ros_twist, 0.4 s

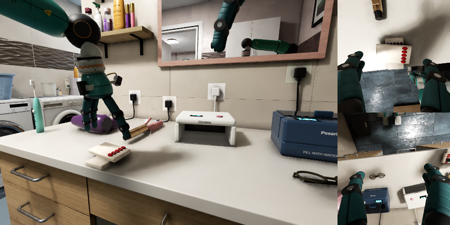R 439 13 266, 0 0 -100, 0 100 0, 126, tips 0 -75 146, 12 74 147, -12 74 147. L 481 376 86, 19 -2 -98, -10 -99 0, 126, tips 0 75 145, 12 -74 147, -12 -74 147. Camera 183 42 200, 88 44 -17, 45 -89 0

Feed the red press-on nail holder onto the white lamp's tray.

right_twist: {linear: {x: 0.000, y: 0.000, z: 0.000}, angular: {x: 0.00, y: 0.00, z: 0.00}}
right_gripper: {position: 0.126}
right_thumb: {thumb_x: 0.000, thumb_y: 0.000, thumb_z: 0.000}
right_index: {index_x: 0.000, index_y: 0.000, index_z: 0.000}
right_middle: {middle_x: 0.000, middle_y: 0.000, middle_z: 0.000}
left_twist: {linear: {x: 0.002, y: -0.001, z: -0.056}, angular: {x: 0.00, y: -0.03, z: -0.02}}
left_gripper: {position: 0.126}
left_thumb: {thumb_x: 0.000, thumb_y: 0.000, thumb_z: 0.000}
left_index: {index_x: 0.000, index_y: 0.000, index_z: 0.000}
left_middle: {middle_x: 0.000, middle_y: 0.000, middle_z: 0.000}
